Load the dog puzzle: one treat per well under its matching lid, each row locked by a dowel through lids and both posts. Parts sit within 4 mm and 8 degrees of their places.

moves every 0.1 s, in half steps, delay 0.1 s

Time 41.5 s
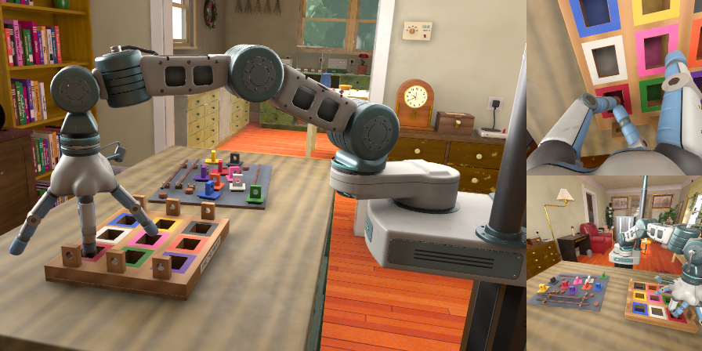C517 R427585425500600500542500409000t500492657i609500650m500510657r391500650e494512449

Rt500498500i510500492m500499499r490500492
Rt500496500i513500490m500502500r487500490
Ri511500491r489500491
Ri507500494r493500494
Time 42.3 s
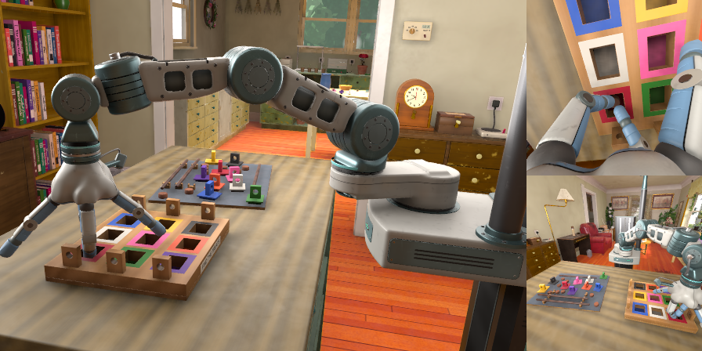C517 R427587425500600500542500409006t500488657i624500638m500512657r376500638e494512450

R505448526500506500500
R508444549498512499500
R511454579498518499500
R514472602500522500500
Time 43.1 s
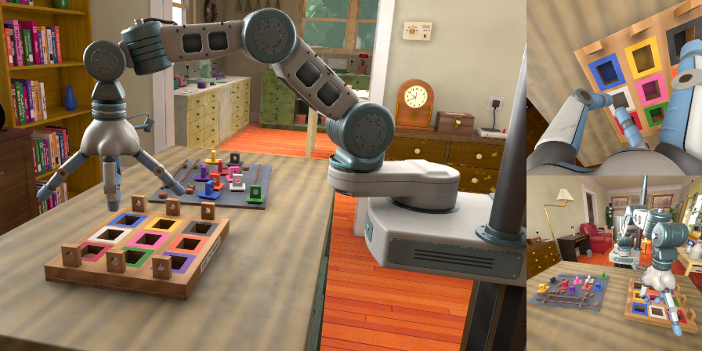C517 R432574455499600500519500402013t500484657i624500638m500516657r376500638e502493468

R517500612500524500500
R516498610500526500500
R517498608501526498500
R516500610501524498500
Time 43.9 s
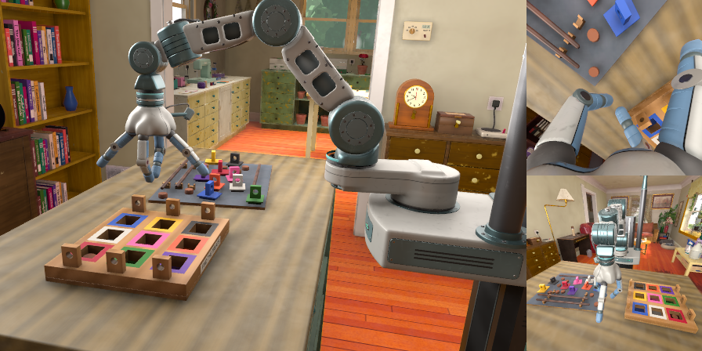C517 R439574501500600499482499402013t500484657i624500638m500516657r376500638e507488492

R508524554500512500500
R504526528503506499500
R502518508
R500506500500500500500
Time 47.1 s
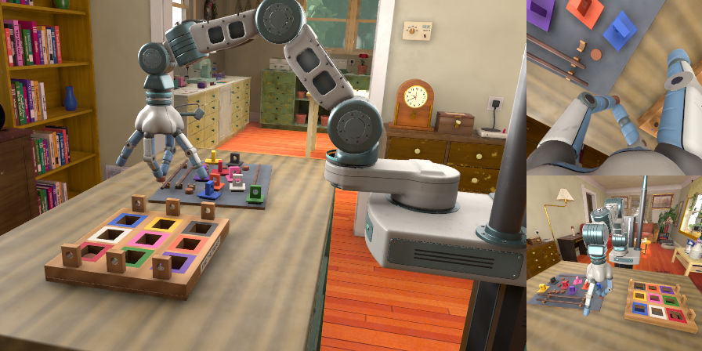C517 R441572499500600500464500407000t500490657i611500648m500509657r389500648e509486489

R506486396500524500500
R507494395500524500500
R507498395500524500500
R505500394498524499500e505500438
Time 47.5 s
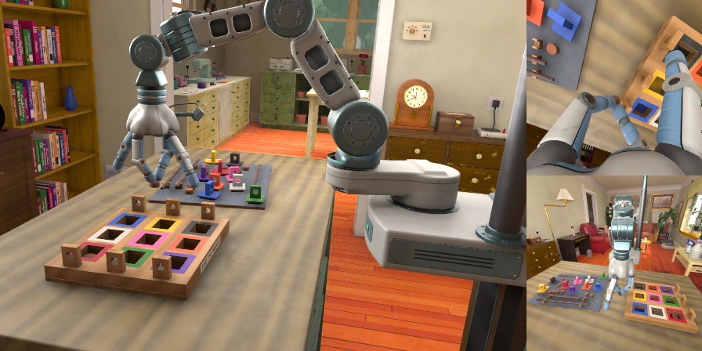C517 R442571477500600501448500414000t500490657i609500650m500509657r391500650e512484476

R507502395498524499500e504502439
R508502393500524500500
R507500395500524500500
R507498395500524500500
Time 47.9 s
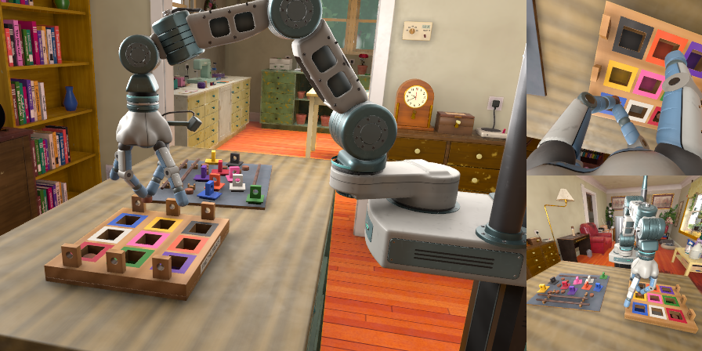C517 R444571454500600500433500425000t500490657i609500650m500509657r391500650e512485464

R507500395500522500500
R509504396498522499500
R507510399498524499500
R506524413499520502500
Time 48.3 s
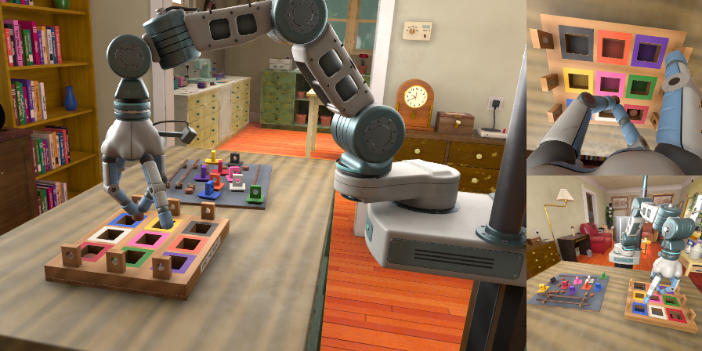C517 R445572432501600500421500438000t500490657i609500650m500509657r391500650e512488452

R505536429499516502500
R504536458500510500500
R501532482500504500500
R499518497
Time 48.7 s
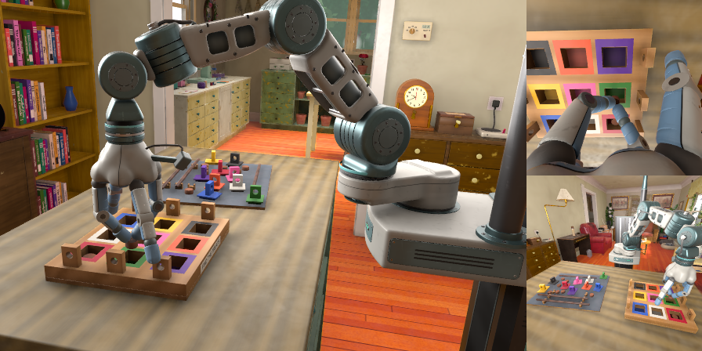C517 R446579421500600501417501445000t500490657i609500650m500509657r391500650e510491446

R500506500
hold
hold
R499512502
R499524502
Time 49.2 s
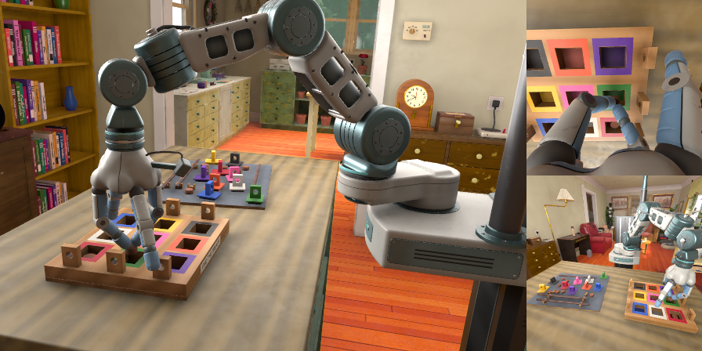C517 R446580421500600500417500445000t500490657i609500650m500509657r391500650e510491446

R500530500
R502528501m500496498
R502516501t500502499i504500497m500498499r496500497
Rt500499500i510500492m500501500r490500492
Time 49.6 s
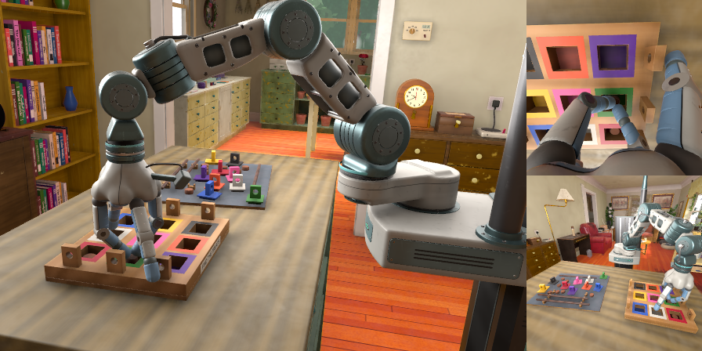C517 R446586421500600500417500444000t500490657i609500650m500509657r391500650e508493445

R500500500t500498500i514500489m500504500r486500489
hold
hold
hold
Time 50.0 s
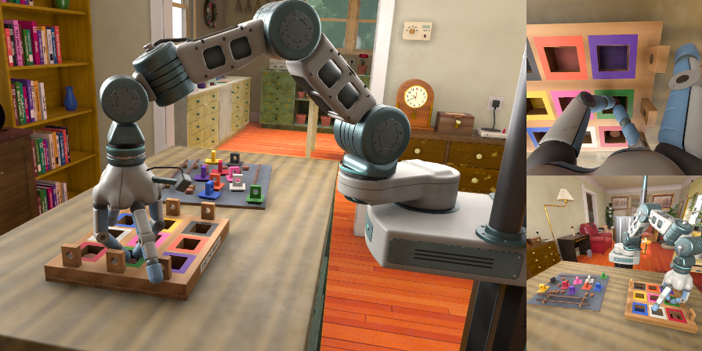C517 R446586421500600500417500444004t500489657i621500641m500511657r379500641e508493445

Rt500499501m500501501
Rt500498501i501500499r499500499
hold
R500500500500502500500m500502501
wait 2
R500484500m500503501
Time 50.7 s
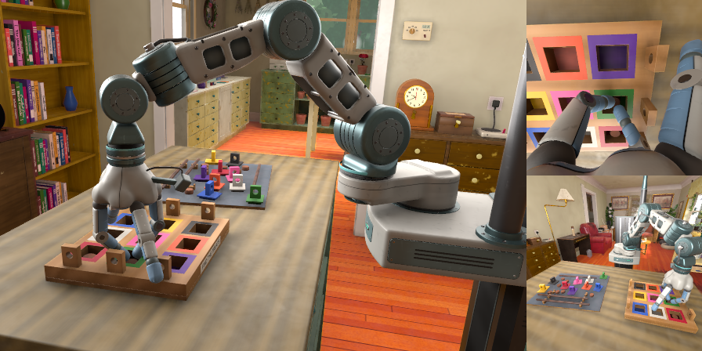C517 R446586421500600500416500445004t500488657i624500638m500511657r376500638e508493445

R499468502t500493500m500507501
R501452510500498500500t500494500
R503448525t500497500m500503500
R505458554500496500500
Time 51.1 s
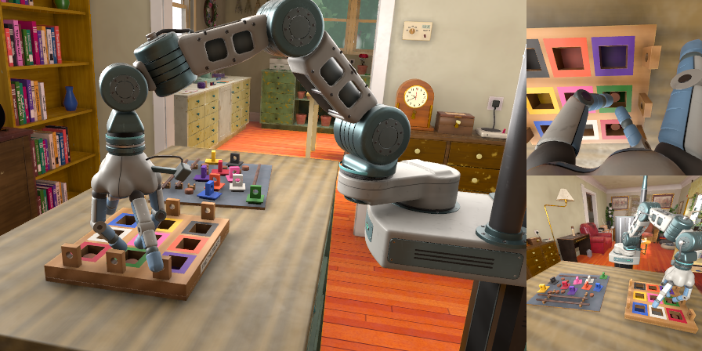C517 R446579423500600500417500444015t500482657i624500638m500517658r376500638e511490447

R507474581500494500500t500501500
R507486597500494500500
R508496603501492498500
R509500606501492498500
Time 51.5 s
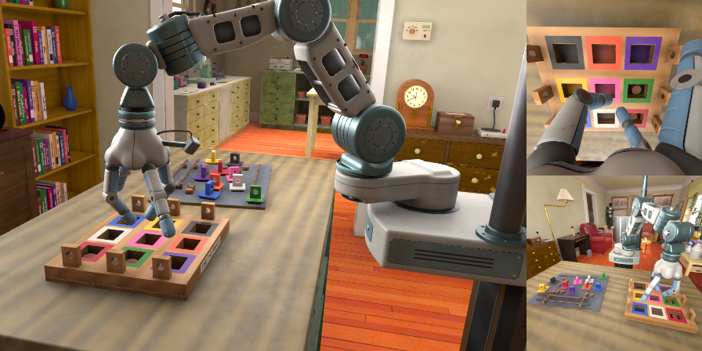C517 R448574440499600500419499441015t500483658i624500638m500517658r376500638e514484458

R509500606500492500500
R509500606500492500500e511488548
R509500606501492498500e508492545
R508500603501492498500
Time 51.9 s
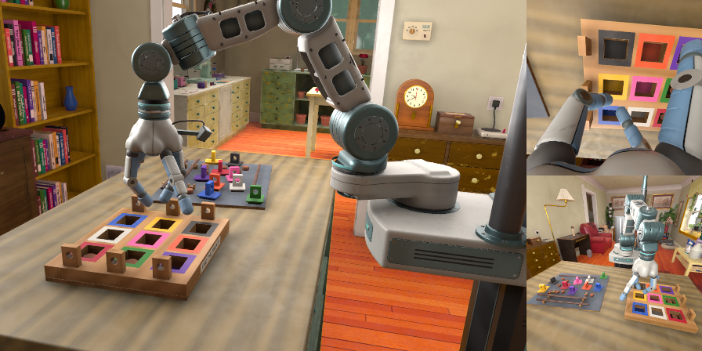C517 R450574462499600500423500436015t500483658i624500638m500517658r376500638e517481469

R509500606500492500500
R509498606500492500500
R509500606500492500500
R509500606500492500500
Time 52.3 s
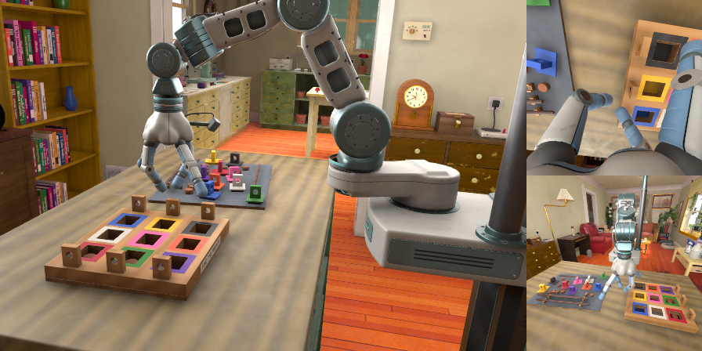C517 R452574485500600500428500431015t500483658i624500638m500517658r376500638e518480480

R509500606501492498500
R510500604501492498500
R509502601502492501500
R507510593502494501500
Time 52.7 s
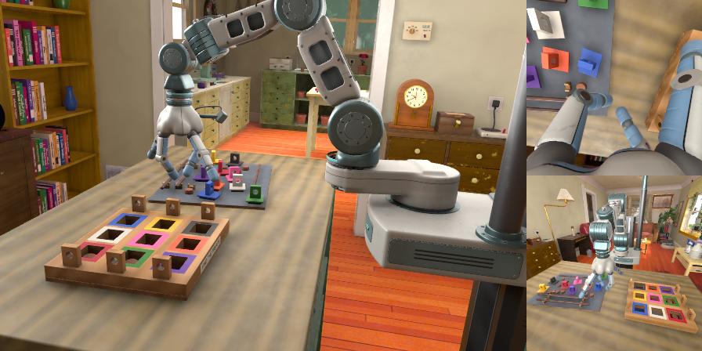C517 R454574507500600500432500427015t500483658i624500638m500517658r376500638e518481492

R508518577500496500500
R503524549500498500500
R502524524
R500516507
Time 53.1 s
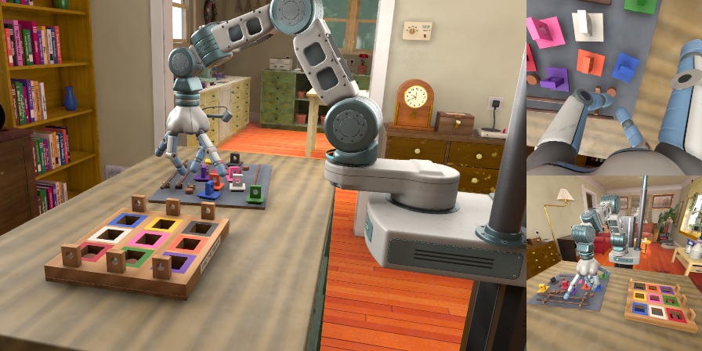C517 R455578521500600500434500425015t500483658i624500638m500517658r376500638e516483499

hold
hold
hold
R499516497500498500500
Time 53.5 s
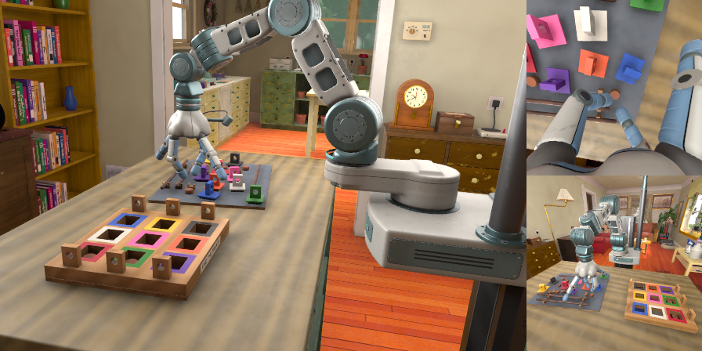C517 R455579522500600500434500425015t500483658i624500638m500517658r376500638e516483499

R499532497
R499540497
R501536498
R500520500
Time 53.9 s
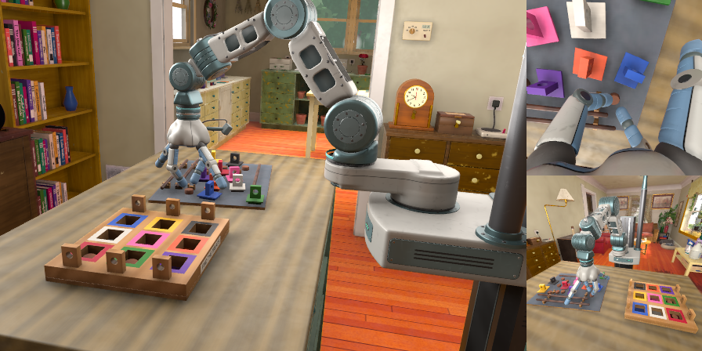C517 R455587521500600500435500424015t500483658i624500638m500517658r376500638e513485500

hold
R502500501
Rt500505500m500494500
R500500500
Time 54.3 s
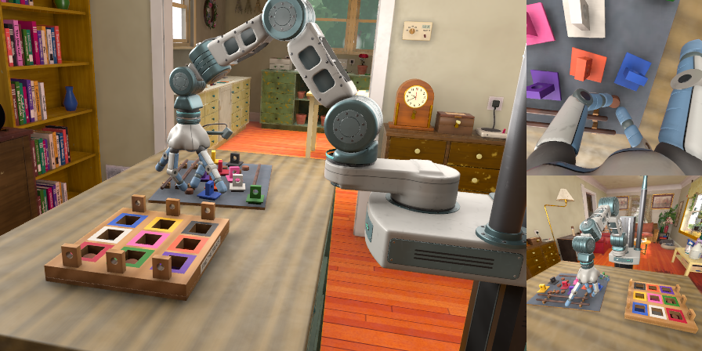C517 R455588521500600500435500424013t500484658i624500638m500516658r376500638e513485500

Rt500505500m500494500
Rt500506500m500494500
Rt500505500m500494500
Rt500505500
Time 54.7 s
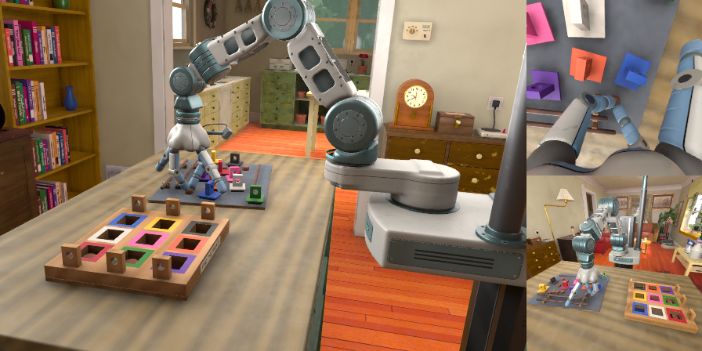C517 R455588521500600500435500424001t500490658i624500638m500510659r376500638e513485500

Rt500503497i498500502m500494496r502500502
Ri495500505m500494495r505500505
Rt500503497i493500506r507500506
Ri493500506r507500506
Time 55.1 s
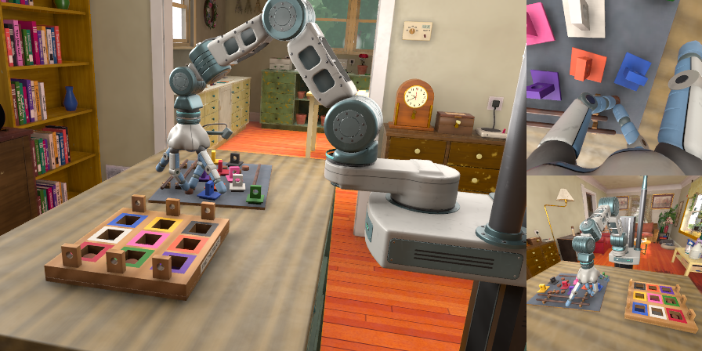C517 R455588521500600500435500424001t500490657i621500640m500510658r379500641e513485500

Ri495500504r505500504
Ri495500504r505500504
hold
R500496500
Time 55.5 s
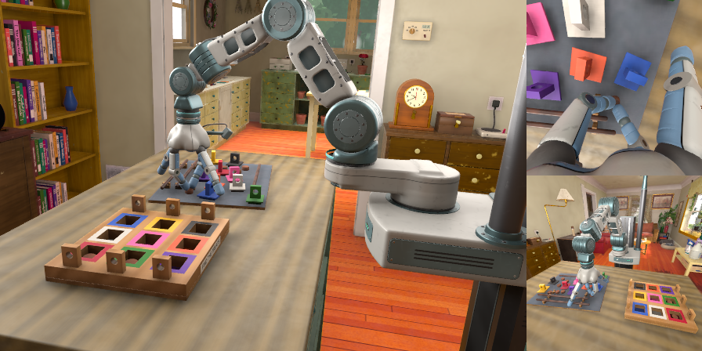C517 R455588521500600500435500424000t500490657i615500646m500509657r385500646e513485500

R500484500
R500468496
R501448482
R504434463
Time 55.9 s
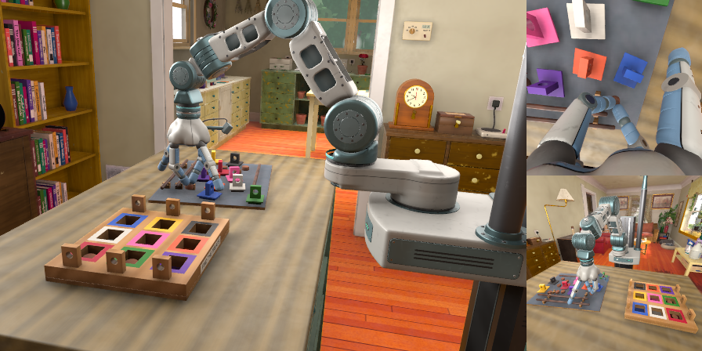C517 R455581520500600500435500424000t500490657i613500647m500509657r387500647e516483498

R507440434500502500500
R510456410
R511474397501502498500
R510488394e518488439
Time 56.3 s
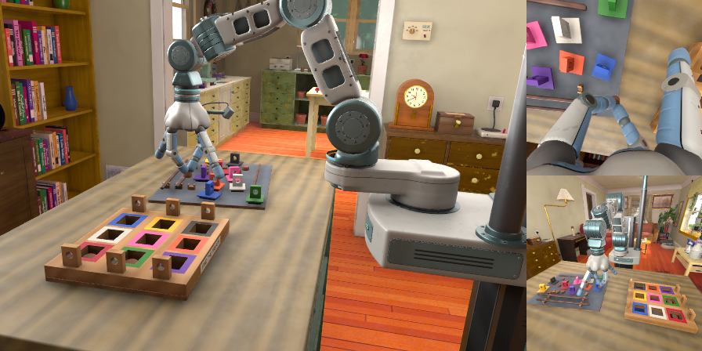C517 R457571503500600500434500425000t500490657i613500647m500509657r387500647e522478488

R510496394498502499500e514492441
R511500392498502499500
R513500393500502500500
R513500393500502500500
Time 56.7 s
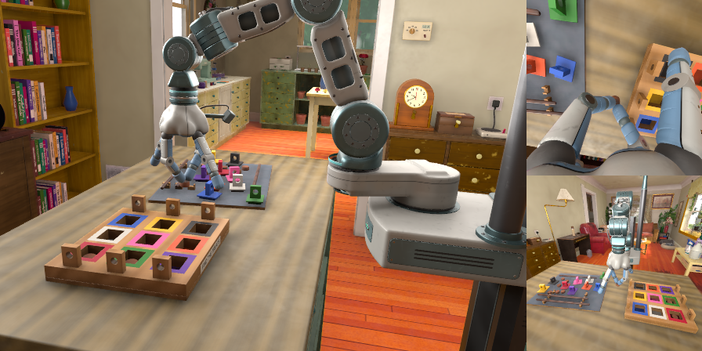C517 R459571480500600500433500426000t500490657i613500647m500509657r387500647e525477475

R511500392
R510500394498502499500
R512500395
R513500393
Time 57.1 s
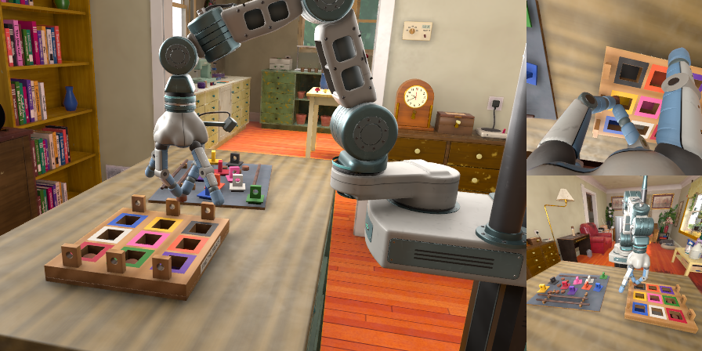C517 R461571457500600500432500427000t500490657i613500647m500509657r387500647e527476465

R511500392500502500500
R510500394
R510504394500502500500
R511510397
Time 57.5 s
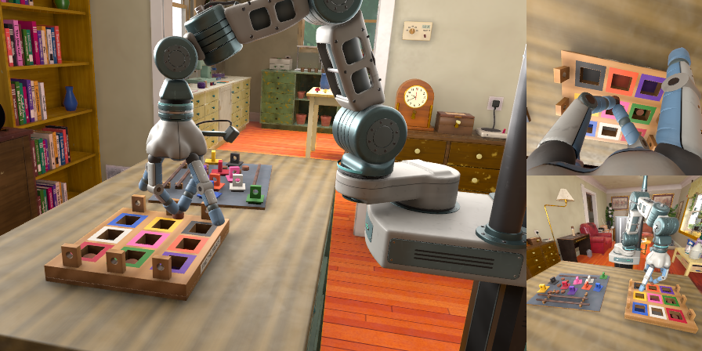C517 R464571434500600501431501428000t500490657i613500647m500509657r387500647e527478454

R510522410
R508534428
R505538456497502501500
R502532480
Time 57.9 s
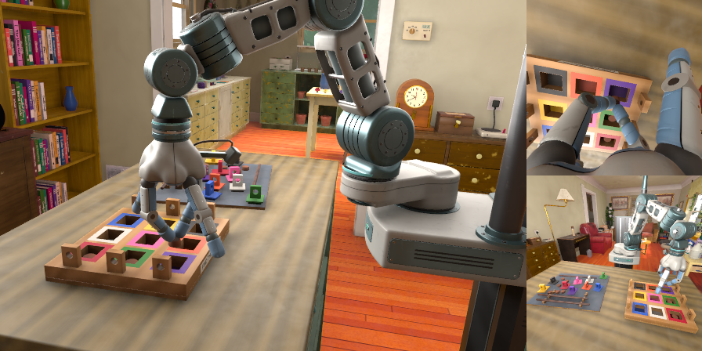C517 R465577418500600500430501429000t500490657i613500647m500509657r387500647e524481446

R500518496
hold
hold
hold
hold
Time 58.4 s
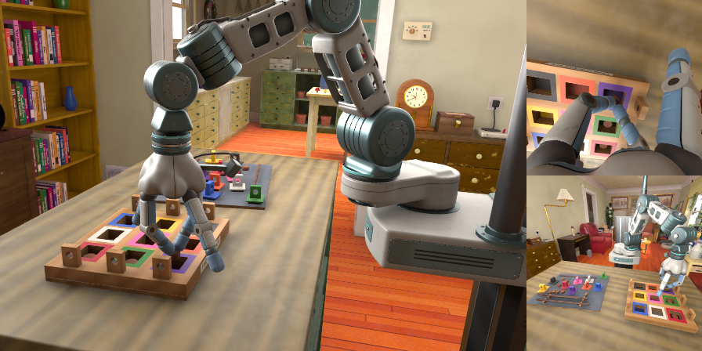C517 R465580418500600500430500429000t500490657i613500647m500509657r387500647e523482445

R499514502
R499530502
R499534502
R500530500
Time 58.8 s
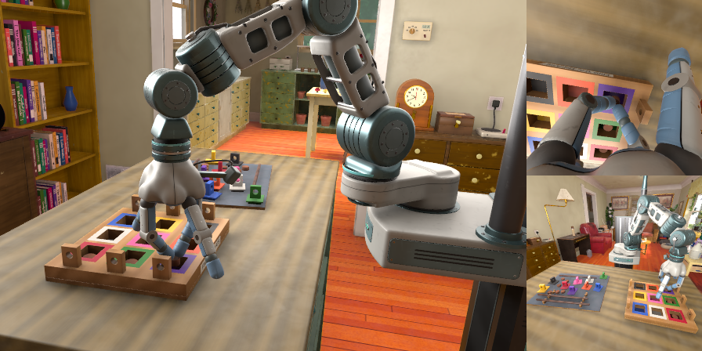C517 R465585418500600500430500429000t500490657i613500647m500509657r387500647e521483445

R502518501t500502499i503500498m500497499r497500498
Rt500499500i507500494m500501500r493500494
R500500500t500498500i508500493m500503500r492500493
Rt500497500m500504500
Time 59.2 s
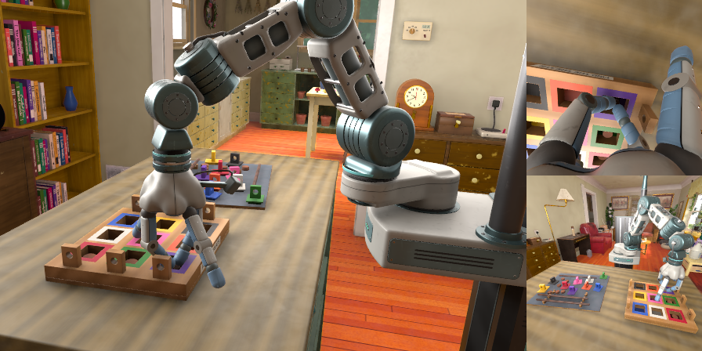C517 R465587418500600500430500429001t500489657i619500643m500510657r381500643e521484444

Rt500498500i506500495r494500495
hold
hold
R499484502t500496500m500504500
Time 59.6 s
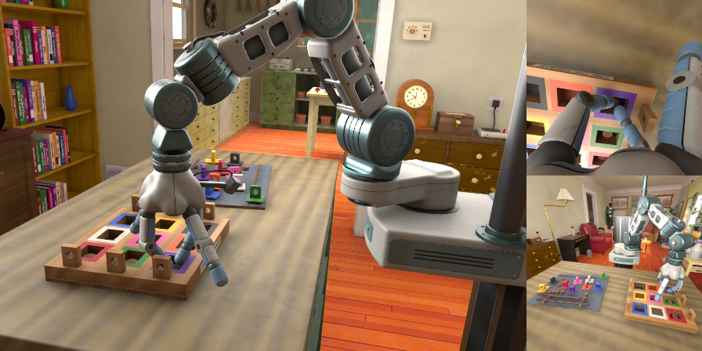C517 R465587418500600500430500429006t500487657i624500638m500513657r376500638e521484444

R500466507
R503450525
R506444548502498501500
R509454575
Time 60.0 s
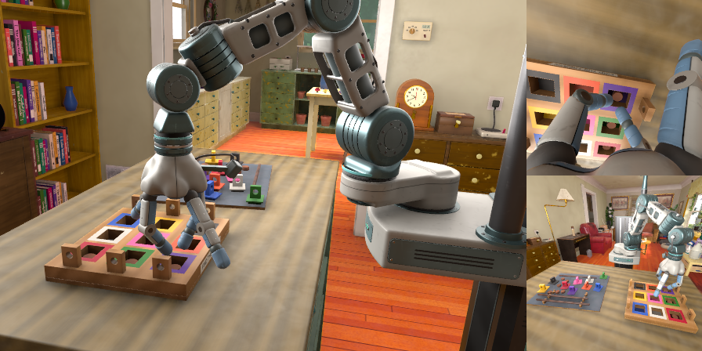C517 R466578423499600500430499428014t500484657i624500638m500516657r376500638e525480449

R512472596501496498500
R513488606e524482549
R512496608e523486547
R513498606500496500500e519488546
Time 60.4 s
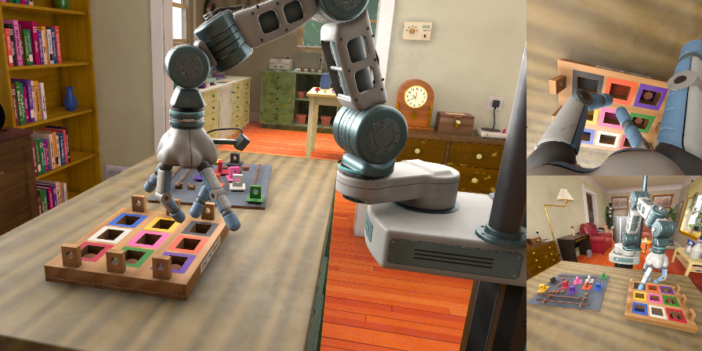C517 R468574444500600500432500427014t500484657i624500638m500517657r376500638e531476459

R512500608
R511500609501498498500
R512500608501496498500
R512500608
